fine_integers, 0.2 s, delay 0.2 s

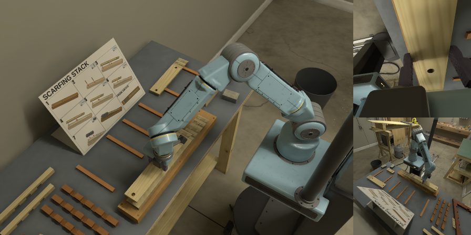R 417 408 111, 0 1 -100, 100 0 0, 54. Base. Camera 27 914 1167, 35 -53 -77, -83 -55 0
41718,40811,11064,-22198,-22162,-69,5379,0,0,0

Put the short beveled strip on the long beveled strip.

41735,40783,8743,-22203,-22167,-63,4141,2,-3,0
